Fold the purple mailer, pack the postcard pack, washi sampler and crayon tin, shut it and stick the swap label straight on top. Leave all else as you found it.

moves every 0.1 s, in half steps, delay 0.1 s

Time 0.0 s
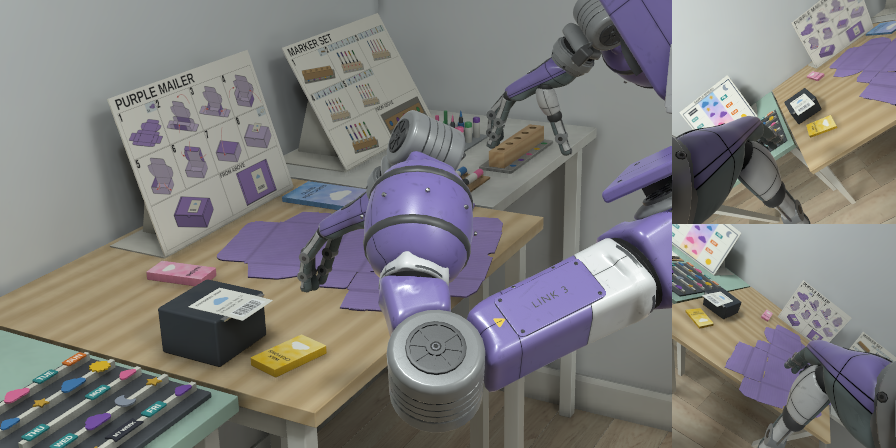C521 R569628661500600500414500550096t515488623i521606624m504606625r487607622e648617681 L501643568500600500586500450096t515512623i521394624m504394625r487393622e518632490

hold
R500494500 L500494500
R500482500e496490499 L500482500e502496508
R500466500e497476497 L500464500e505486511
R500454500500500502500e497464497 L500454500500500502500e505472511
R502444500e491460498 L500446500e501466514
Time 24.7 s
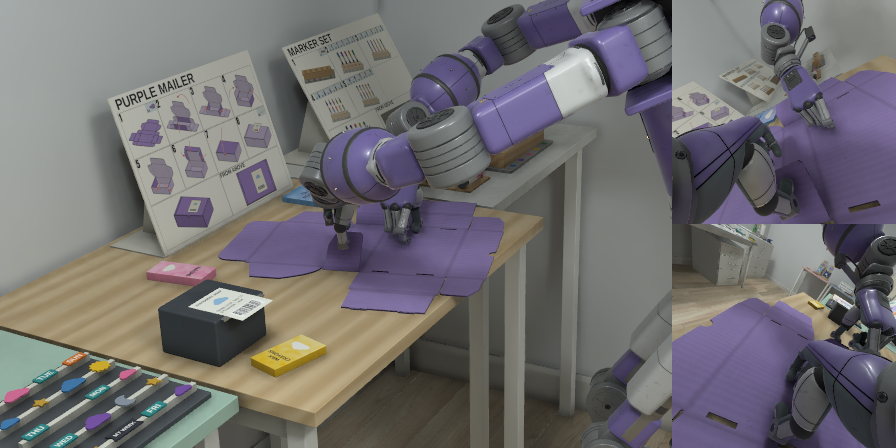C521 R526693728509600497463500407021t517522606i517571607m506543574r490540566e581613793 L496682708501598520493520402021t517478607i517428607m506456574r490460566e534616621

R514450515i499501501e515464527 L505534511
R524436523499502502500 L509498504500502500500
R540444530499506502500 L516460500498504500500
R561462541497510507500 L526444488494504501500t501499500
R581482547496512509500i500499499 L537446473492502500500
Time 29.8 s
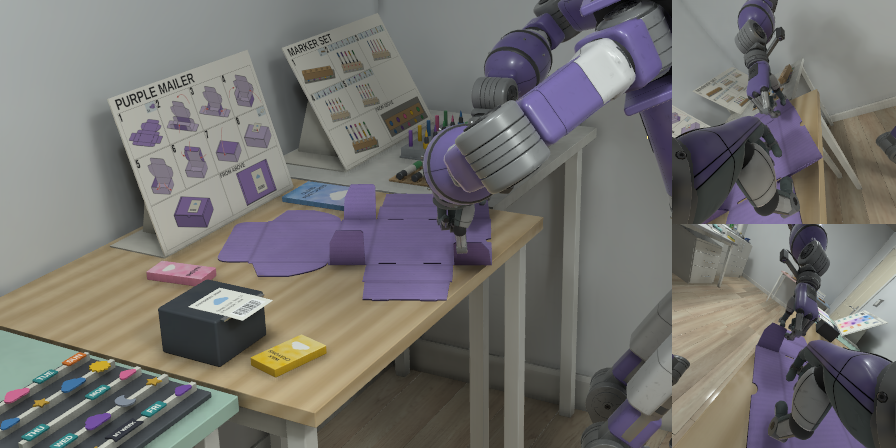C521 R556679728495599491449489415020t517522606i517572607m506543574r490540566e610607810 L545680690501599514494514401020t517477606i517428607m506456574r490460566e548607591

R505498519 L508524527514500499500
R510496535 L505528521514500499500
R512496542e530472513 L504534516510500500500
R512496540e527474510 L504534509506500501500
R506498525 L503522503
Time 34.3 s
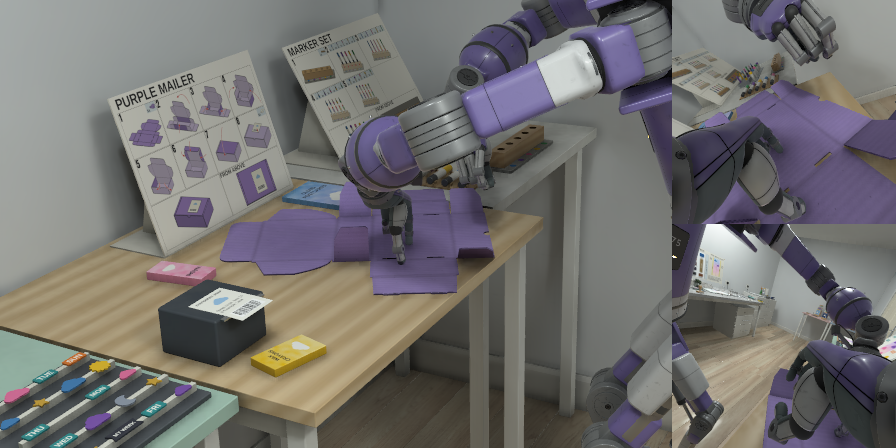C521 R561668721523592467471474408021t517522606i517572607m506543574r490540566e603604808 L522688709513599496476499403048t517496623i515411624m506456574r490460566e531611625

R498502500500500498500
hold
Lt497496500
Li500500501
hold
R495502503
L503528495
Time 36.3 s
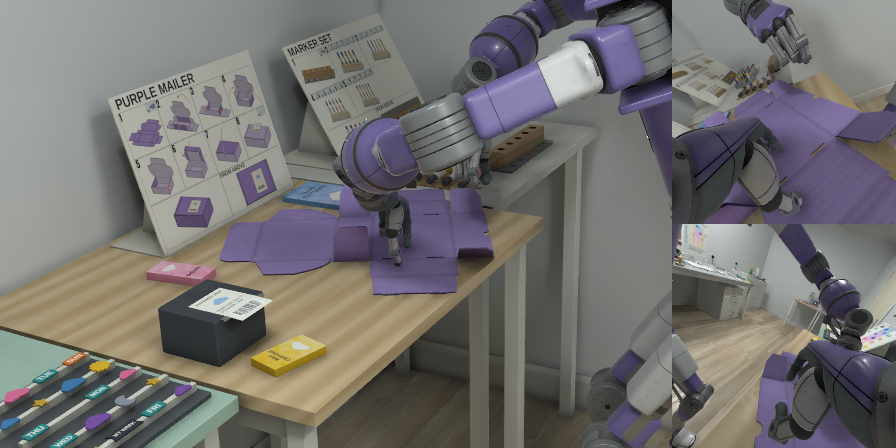C521 R559669728511597476462482409021t517522606i517572607m506543574r490540566e608600811 L520688704512599495471499404041t516489623i515409624m506456574r490460566e532611623

R496504517508510508500 L487508454500510498500t498508500
R494504518510510508500e509484504 L487510456500510500500
R496506517510510508500 L485510454500510500500t499507500
R496508519508508506500 L488508458500510498500t499507500
R499512521508508506500 L491508461500510498500t498506500
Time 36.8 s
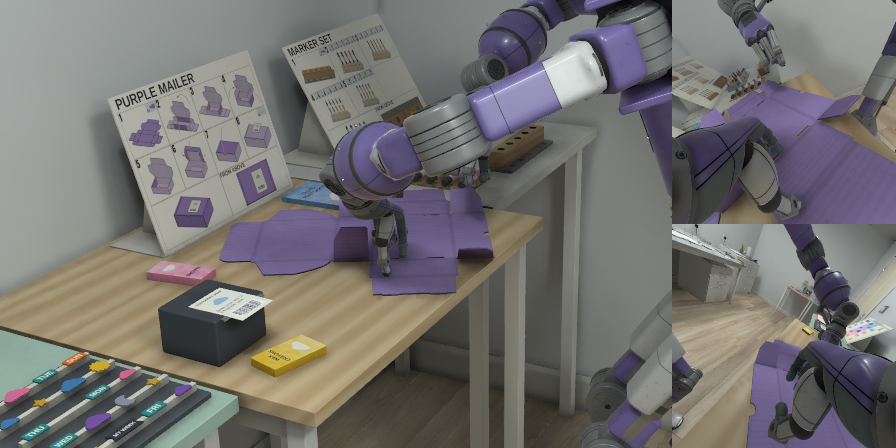C521 R557670733502599483456486412021t517522606i517572607m506543574r490540566e612597812 L517688695512599494463499407043t514492623i515410624m506456574r490460566e533611618

R499514521508508506500 L492508465500508498500t499507499
R499516521508508506500 L493508471500506500500t499506499i501501499
R501518520 L495508479500504500500t499506499
R504522518 L496510484t500505500
R504524518 L498516490500502498500t499504500
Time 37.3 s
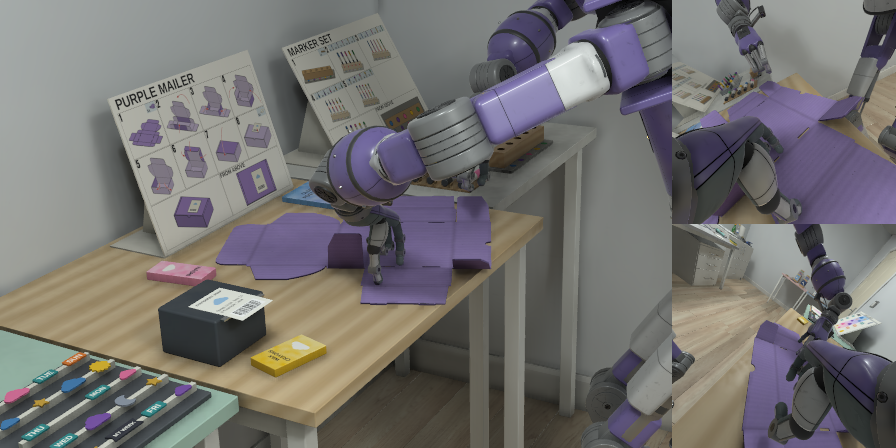C521 R557674739495599490450489414021t517522606i517572607m506543574r490540566e616597813 L514688686511599494456499410047t512496623i515411624m506456574r490460566e534611615

R502520516 L498524492
R500512508 L500524492
Li499499501
Lt499504500
Li499498501
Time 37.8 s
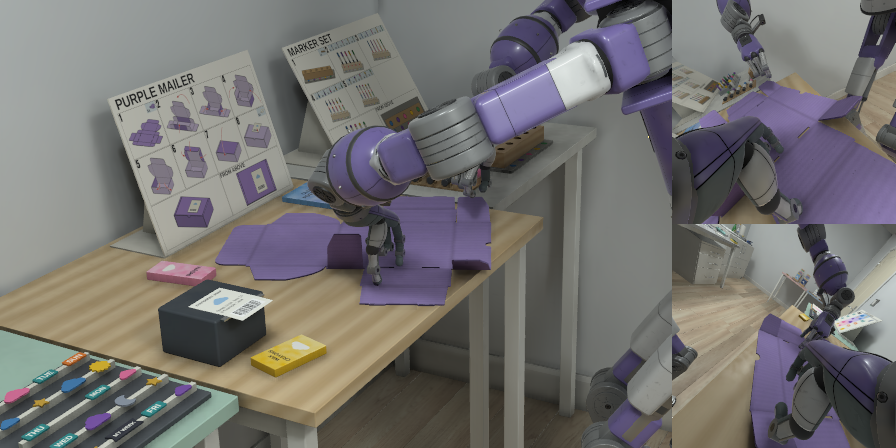C521 R558678742495599490450489414021t517522606i517572607m506543574r490540566e618598813 L514688686511599493455499411046t513496623i516412623m506456574r490460566e534611616

hold
Lt499504500
R498500499 Lt499503500
Lt499503501
R498500499 Li498498500
Lt498502501i498497500
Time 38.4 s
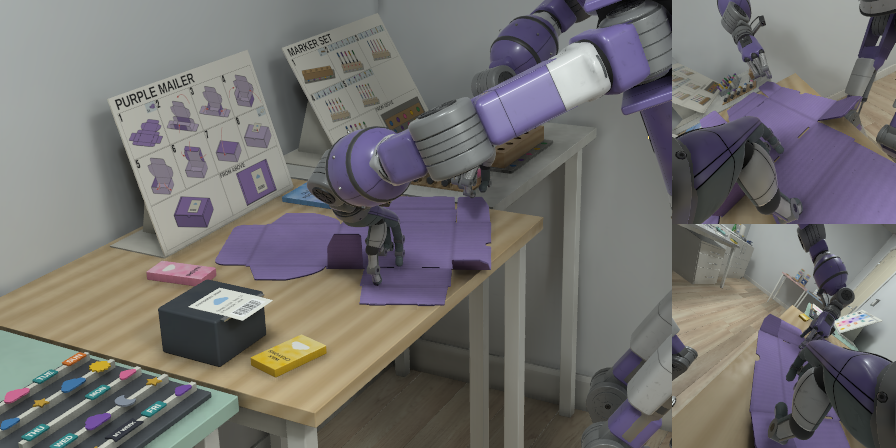C521 R558678742495599490450489414021t517522606i517572607m506543574r490540566e618598813 L514688686512599494455500411046t513495623i515412624m506456574r490460566e534611616

hold
R496500501 L500526492t498503500
R492502520502496500500
R487504550502490500500
R485504565500484500500 Lt498504500
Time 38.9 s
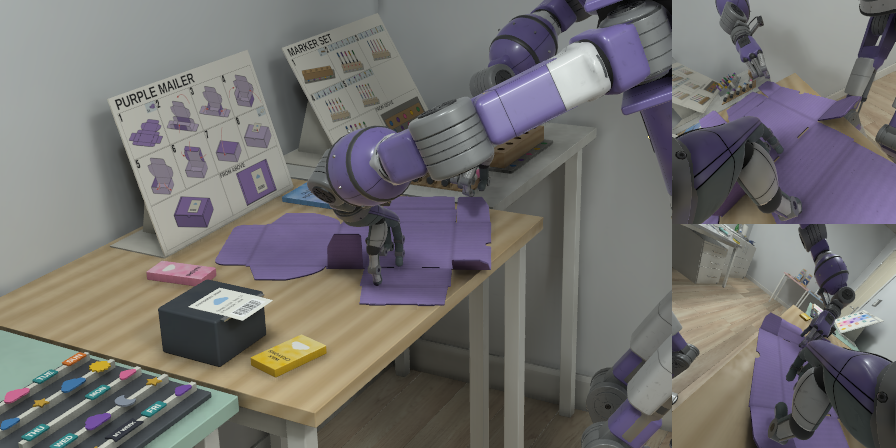C521 R557678745495599491452490413021t517522606i517572607m506543574r490540566e618598813 L514688686511599493455499411045t513494624i515411624m506456574r490460566e534611616

R486506569498482499500 Li499497499
R487520550500488498500
R489538525500494500500 Lt498505499
R493546506e478514495
R496540493
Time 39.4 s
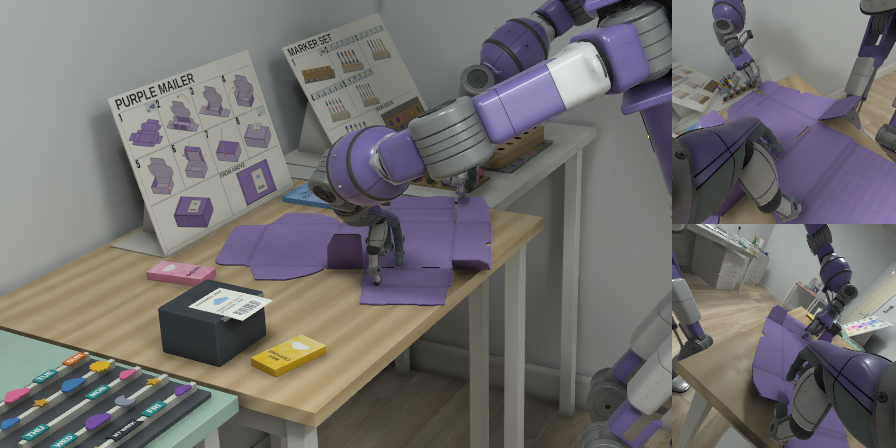C521 R555684758496599489461489408021t517522606i517572607m506543574r490540566e620600813 L514688686511599493455499411046t513495623i515410623m506456574r490460566e534611616

R495522487 Lt498505500
R496500484
R495480481
R495470479
R494468477 Lt498504500i500498501
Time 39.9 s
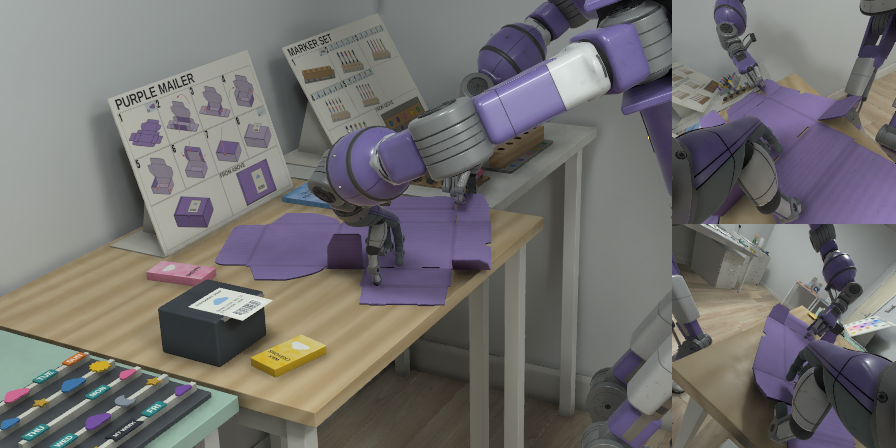C521 R554685754496599490461489408021t517521606i517572607m506543574r490540566e616600812 L514688686511599493455499411046t513495623i515410623m506456574r490460566e534611616

R494468473
R494476466t500501500
R493488463
R493498461 L501518494
R492508459e465500492 L501510498
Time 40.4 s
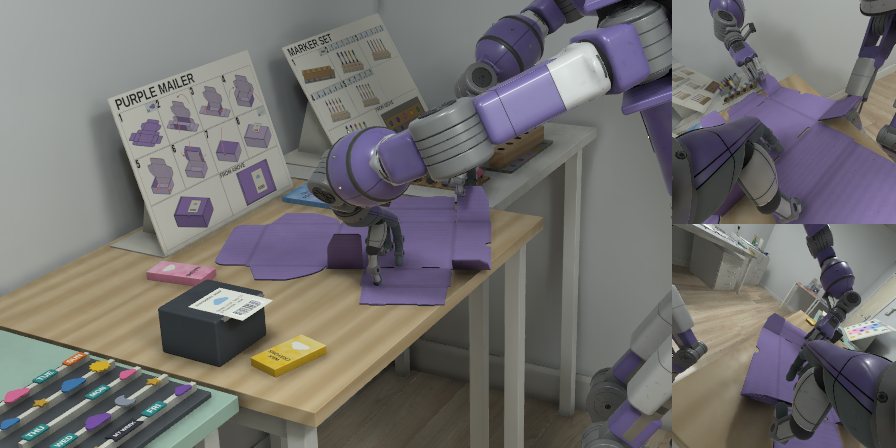C521 R553679745496599490461489408021t517522606i517572607m506543574r490540566e614598812 L514688686512599494455499411046t513495623i515411624m506456574r490460566e534611616

R494508465 L499506496t498504500i500499500
R498504476500502500500 L496506491500502500500t498503500i500498500
R500502475500504500500 L492506481500504500500
R500502467500508500500 L488506474500508500500
R499502459500510500500 L484506467500510500500e498496500
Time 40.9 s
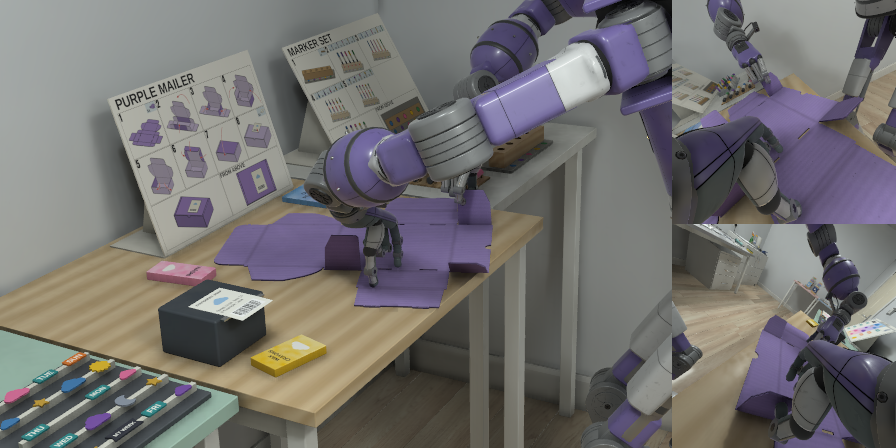C521 R552680737496599490459489409021t517522606i517572607m506543574r490540566e607598810 L513688684512599493453499412049t511496623i515409624m506456574r490460566e534611615

R499500453500510500500 L483506463500510498500t500501500i500501499
R502500454500510500500 L483504465500508498500
R502502456500508500500 L484504469500508500500t500500501i500501500
R500502463500508500500 L487506472500508500500t501500500
R498500476 L491506480i500501500
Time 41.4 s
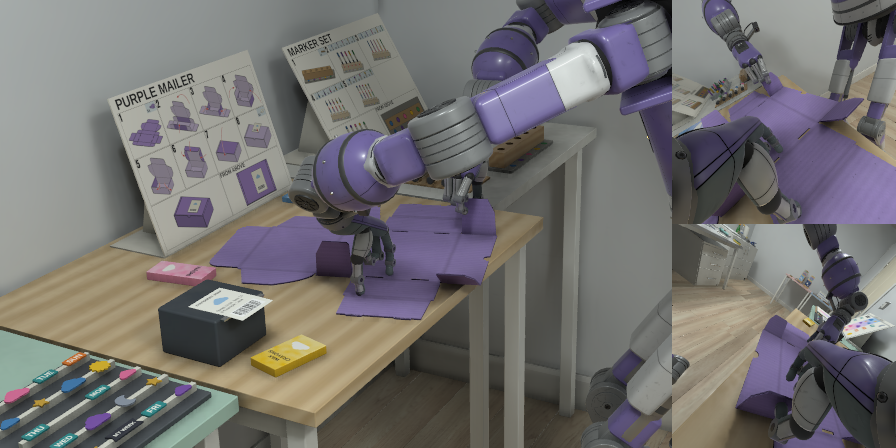C521 R552680726495599491452490413021t517522606i517572607m506543574r490540566e601602808 L508688676511599492446499416048t510497623i515410624m506456574r490460566e534611615

R499500486500504500500t499500500 L495512487500502498500t501500500
L498520492500502498500
L501524494
R498502500 L503524493
hold
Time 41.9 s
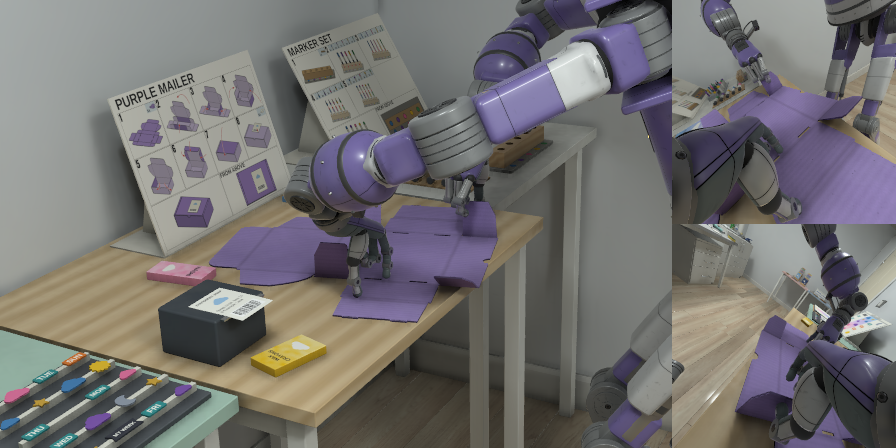C521 R553680722495599491449490414021t516522606i517572607m506543574r490540566e600605807 L507688674510599492443499418046t512495623i515411623m506456574r490460566e534611616

Rt501500500
Li500499501
R495500489499498502500
R494500473495494503500
R491504463493492504500
R489510462491496504500 Lt499502500
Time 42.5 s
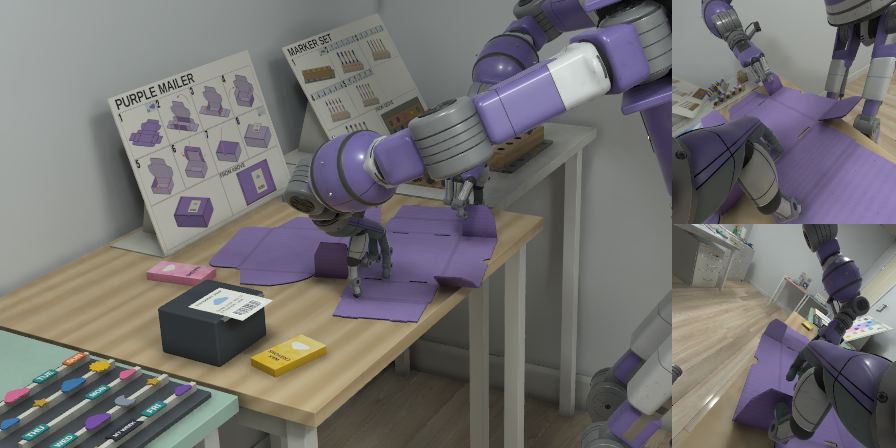C521 R552680718494599488452487413021t516522606i517572607m506543574r490540566e599606806 L507688674510599492443499418046t512495623i515411624m506456574r490460566e534611616

R488518466487498505500
R491526471487498507500
R493534479489500507500
R495540487493502504500
R494532493497500503500t501501501
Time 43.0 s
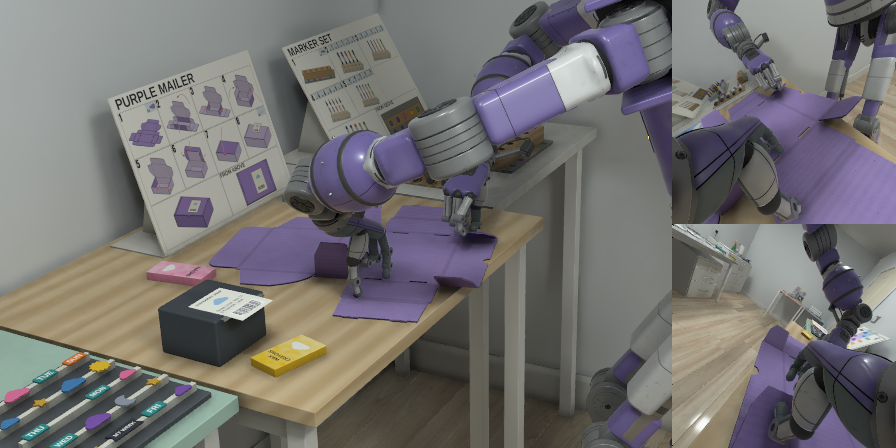C521 R550686710489597478455475414021t517522606i517572607m506543574r490540566e596614802 L507688674510599492443499418046t512495623i515411624m506456574r490460566e534611616

Lt499503501i500498500
R498504500498500500500
hold
Rt500499500
Ri500501500 Lt500503500i500498499
R492486500502500500500t498492500i499506500 L504506491t502498496i500505491
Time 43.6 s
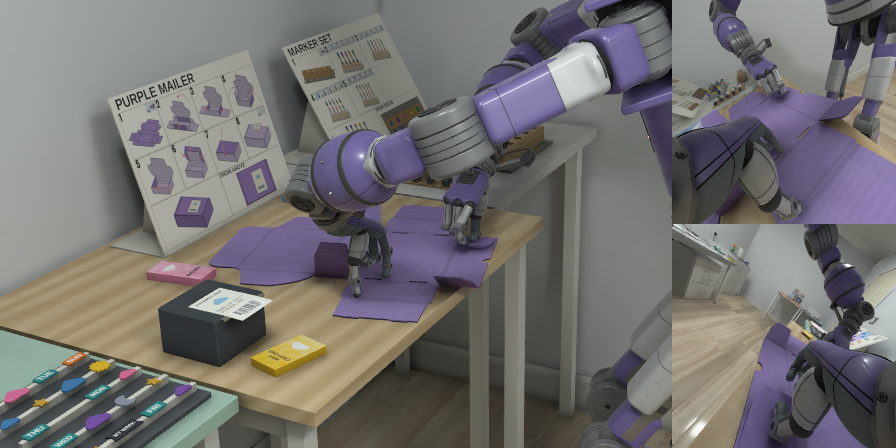C521 R550689710488596476455474415020t517523607i517572607m506543574r490540566e597617801 L507688674510599492443499418046t512495624i515412624m506456574r490460566e534611616

R485460499504496499500t497484508i498511508e474460504 L507474488t503492488i501511484
R476444502505494495500t496478514i499515516 L509440488501498498500t504489484i501511486e504464466
R466444506506492490500t498482514i500509513 L514422489502496500500t502490487i501509493e507454459
R464464513507490488500t499493508i500505507e426396474 L518444488502492500500i500503498
R457482518509492488500t501504503i500501502e437414468 L522472487504486501500i500503500
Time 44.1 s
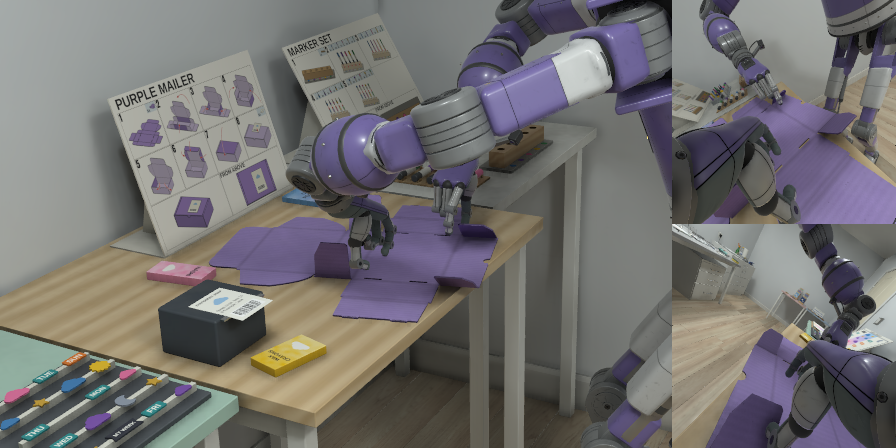C521 R546680710491597479457477413047t514503619i515587621m506543574r490540566e588603801 L508679672510599492444499417030t516485610i516424608m506456574r490460566e535604609

R454492521509494488500e459452473 L523490486504484501500i500501500
R459494516507492488500e482496486 L523494486505482503500t500491498i501510497m500500498r500500498
R448508506509490486500e476528475 L531498482507476503500t500498500i500501500m500501500r500499500
R433526495513488485500e456540451 L540500478509470504500t501496499i501504499m500500499r500500499
R435538487513488487500e451542440 L545504473510466506500t500502501i499496501m500500501r500500501
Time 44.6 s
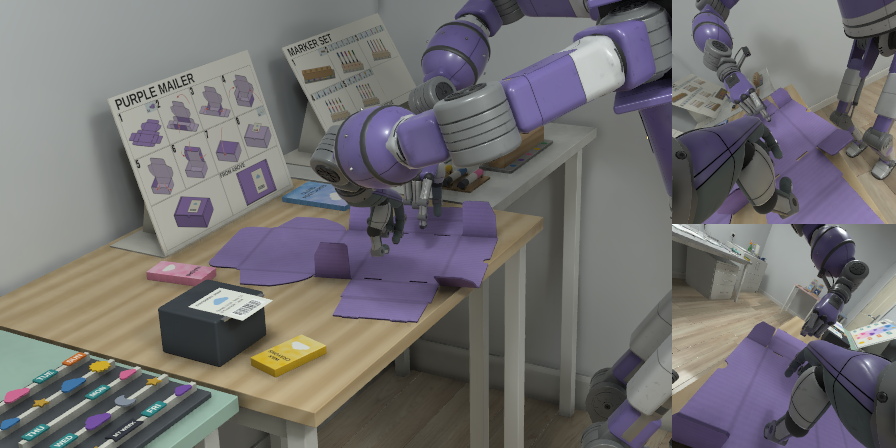C521 R533677715505599488463491408047t515504624i515589624m506543574r490540566e577595794 L516673668509600498459501409016t516476606i517432606m506456573r490460565e542601596

R454542486508492492500e463538449 L547506472510466506500
R475542491505496497500e480530466 L550508476508466506500
R491536498e492524481 L550512478507466504500t500501500
R498530500e498518490 L543522484507472504500
R502530500 L535540492505484503500
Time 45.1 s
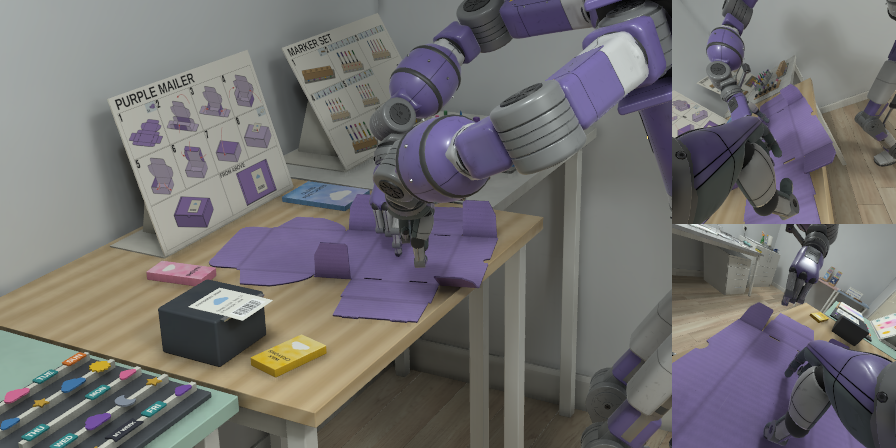C521 R522687713514599495469500405047t515504624i515589624m506543574r490540566e568604782 L528675662502600507491507401020t516478606i517428607m506456574r490460566e560598579

R502528501500500500500t499501500 L528552497504492501500
L519554504502498500500
Rt498503500 L511528514
Rt498503499 L507494523
Rt497504499 L507474529
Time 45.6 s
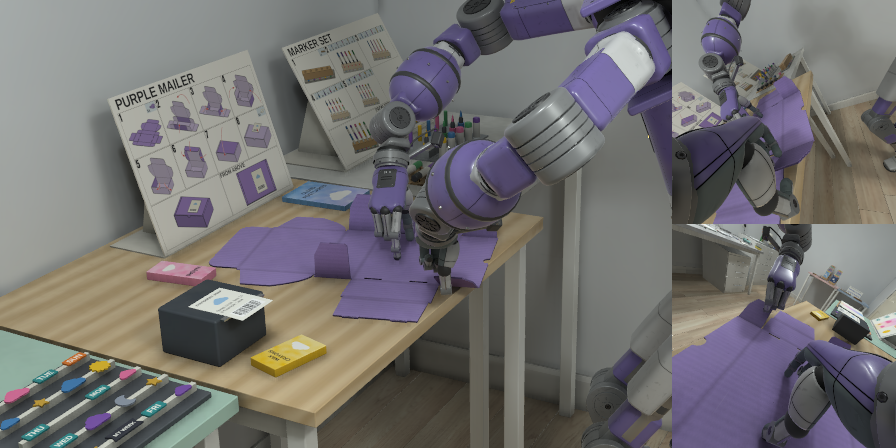C521 R521688712513599496469500405049t516502624i516589624m506543574r490540566e567605781 L536685662500599510499510401020t516478606i517428607m506456574r490460566e562601578

Ri499500500 L505470530
Rt496505499 L505476532
L507484537
Rt495505499 L507492539
Rt495505500 L508500543502502500500
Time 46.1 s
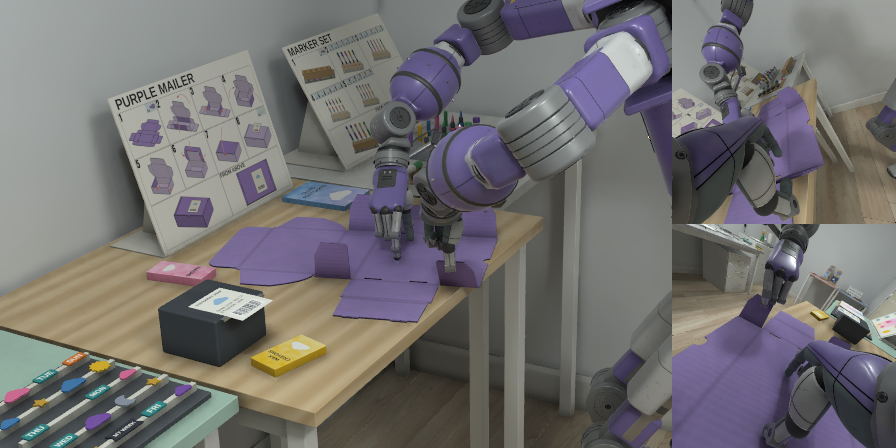C521 R522688713513599496469500405049t516503623i515590624m506543574r490540566e568605781 L538679670500600510498510401021t516478606i517428607m506456574r490460566e559600580

R504526501 L510504543504506499500
Rt497505500i499498501 L512506540504506499500e473510525
L510510541506506501500
Rt497505500i499498501 L510512541510504500500
Ri499497500 L509520537512502499500t501500500
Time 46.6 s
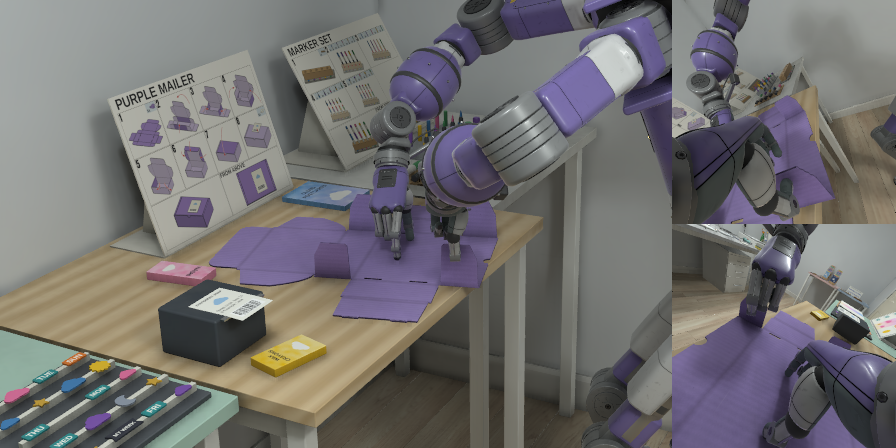C521 R522688713513599496469500405049t516503623i515590624m506543574r490540566e568605781 L542680681500599513494513401021t516478606i517428607m506456574r490460566e552604586

Rt497506500 L505528530514500499500
L503538522514500499500
L501542514510500500500
L494514510504502501500
L490476509498504500500t500500501
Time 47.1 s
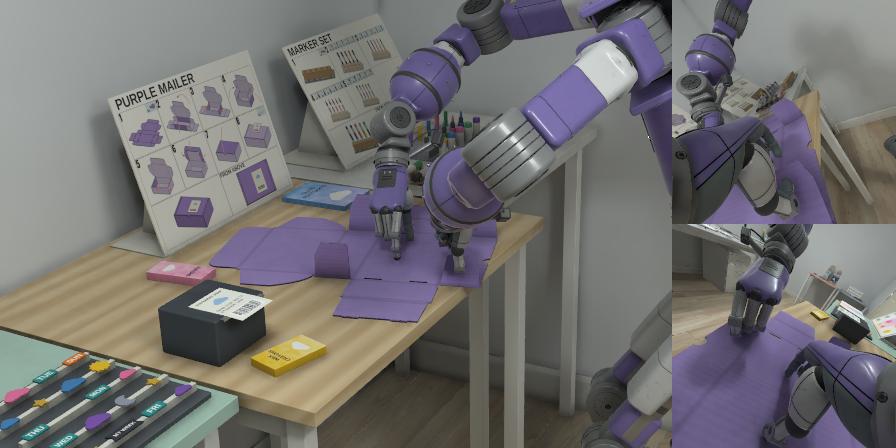C521 R522688713513599496469501405049t516503623i515590624m506543574r490540566e567605781 L544687689502597524493524403021t517478606i517428607m506456574r490460566e550611591

L487452507495506497500
Rt497507500i499497501 L488446503496508493500
L496454491497512486500t499499500
L506464482497516480500t499500499
Ri499496500 L511470477498518476500e501490496
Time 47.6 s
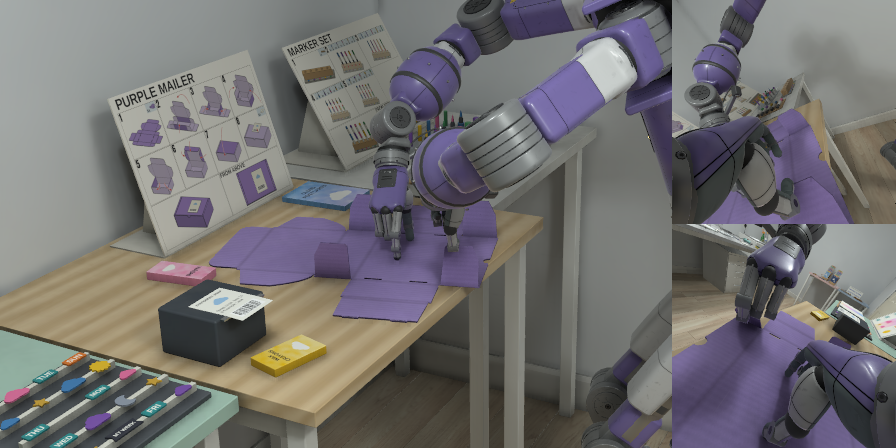C521 R522688713513599496469500405049t516503624i515590624m506543574r490540566e568605781 L542678690506597522489523403021t517478607i517428607m506456574r490460566e549606591

L512476474498518474500
Rt497508500 L512476474498520474500
L513476476500518473500
L508484484500512482500
L501494496498506492500
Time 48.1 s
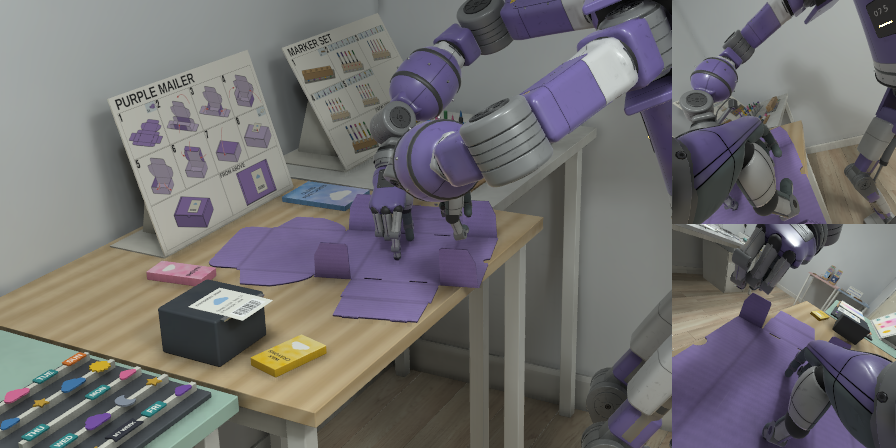C521 R522688713513599496469500405049t516503624i515590624m506543574r490540566e567605781 L547670683531594517477525406021t516478606i517428607m506456574r490460566e549605590

Rt498509500 L498500500
hold
hold
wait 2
L494502501
Rt498510500i499495500
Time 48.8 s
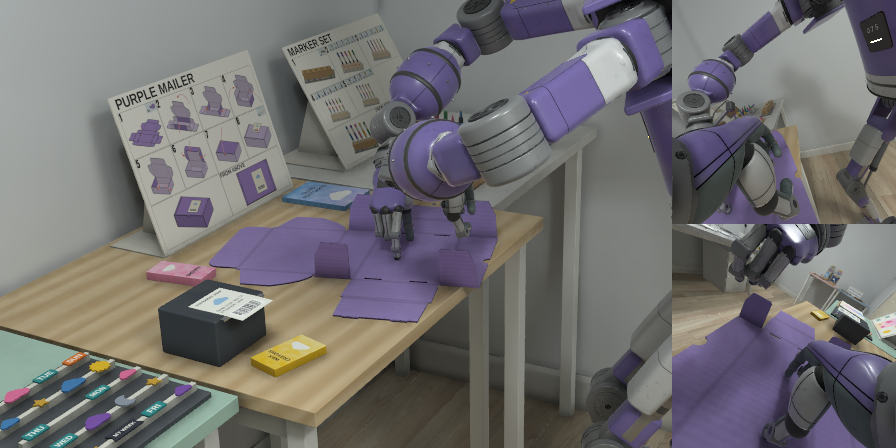C521 R522688713513599496469501405049t516503624i515590624m506543574r490540566e567605781 L548668682537592515475525407021t516478606i517428607m506456574r490460566e549605590

hold
L498502499
hold
L507506494502500500500
Rt498511500 L534514480504498499500
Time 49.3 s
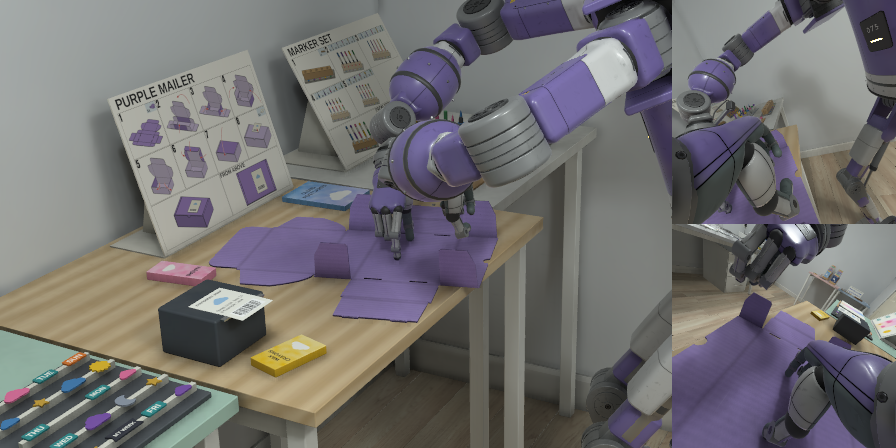C521 R522688713513599497469501405049t516503624i515590624m506543574r490540566e567605781 L548668682537592515475526407021t516478606i517428607m506456574r490460566e549605590

L550526468505498497500
Rt498511500 L535542475
Ri500495501 L512552491
L498554500e493520512
L492548502e491518514
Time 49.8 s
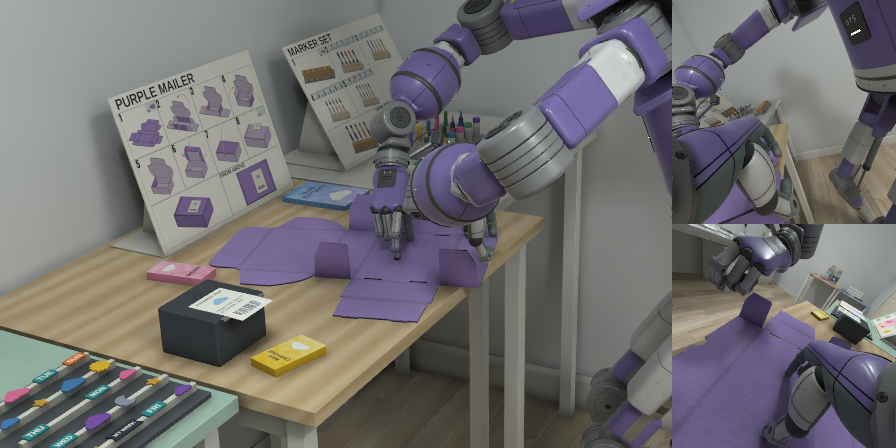C521 R522688713513599496469501405049t516503624i515590624m506543574r490540566e567605781 L557678677538591518476529407021t516478606i517428607m506456574r490460566e554608586

Rt498511500 L486526503500498500500e493510512
Ri499494500 L481506505
Rt498512500 L475490506
L473480506
L471478507
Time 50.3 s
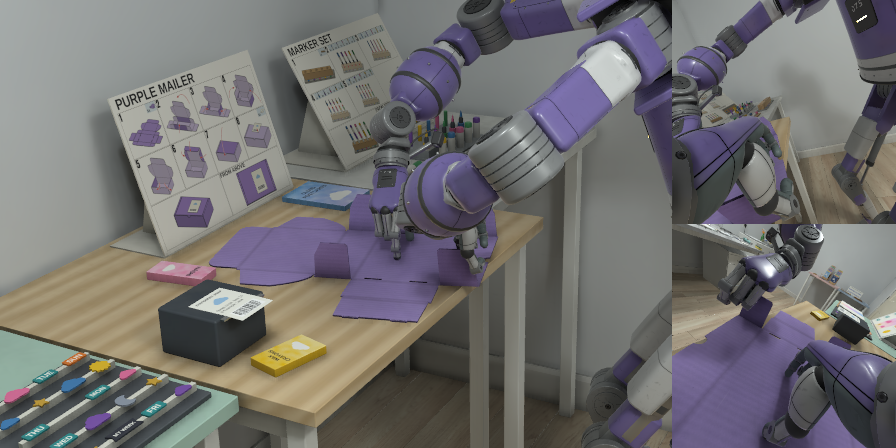C521 R522688713513599496469501405049t516503624i515590624m506543574r490540566e567605781 L553681678538591518477529407021t517478606i517428607m506456574r490460566e552610589

L469476509
Rt499512500 L467476510
L465480508t498499500
Ri501494501 L461484509t496499500
L458488512
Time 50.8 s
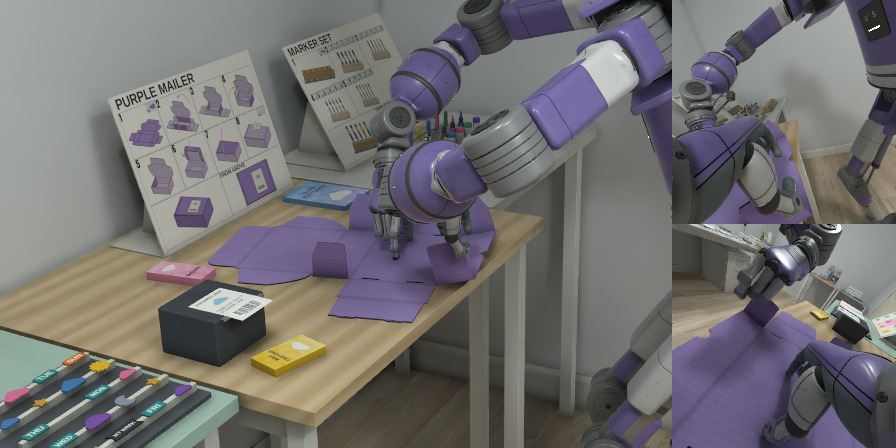C521 R521688713513599497469501405048t516504624i514590624m506543574r490540566e567605781 L546675679538591518477528407020t520478606i517428607m506456574r490460566e550609590

L458492514t494500500
Ri502493501 L458498512t493501500
L458504512t492502501e479504523
L460510514e479504525
L466516512502502500500t491504502
